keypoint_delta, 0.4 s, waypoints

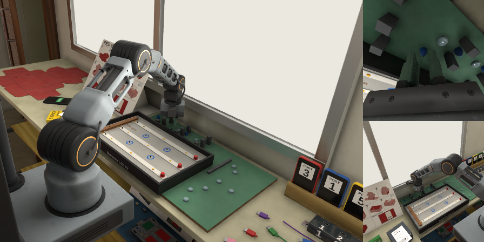R 0 647 1192, 0 100 0, 100 0 -2, 20. Base. Camera 698, 3 47 88, 100 -6 0

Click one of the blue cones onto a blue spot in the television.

R500526500 B500500500
